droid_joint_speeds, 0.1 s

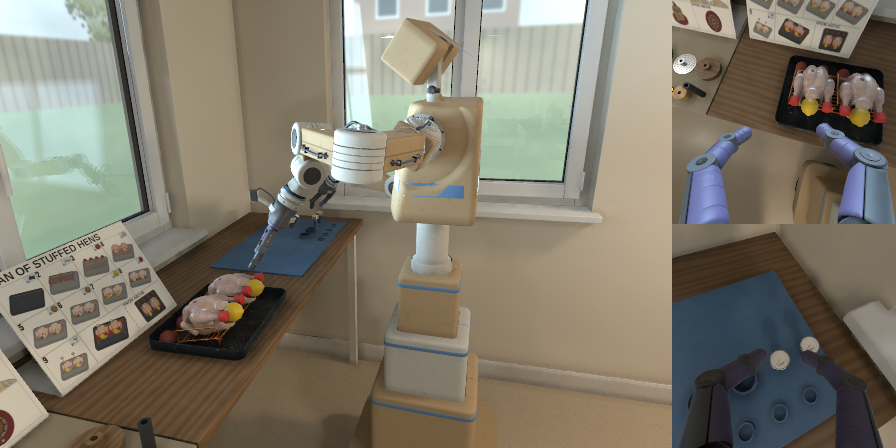R joints 24 10 11 79 10 -65 93, 555 -474 110, 58 -28 -77, -44 -90 0, 39, tips 0 -28 146, 0 28 147. L joints 121 83 -115 137 -80 -25 -110, 360 462 263, 52 18 -84, 33 -95 0, 75, tips 0 46 146, 0 -46 147. Torso joints 589. Base. Camera -118 1324 659, 29 -90 -32, -95 -30 -3

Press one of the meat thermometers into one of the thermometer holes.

[0.01, -0.08, 0.11, -0.43, -0.12, 0.45, 0.01, 0.69, 0.000, 0.000, 0.000, 0.000, 0.000, 0.000, 0.00, 0.00, 0.00, 0.00, 0.00, 0.00, 0.00, 0.40, 0.000, 0.000, 0.000, 0.000, 0.000, 0.000, 0.000, 0.000, 0.000, 0.00]
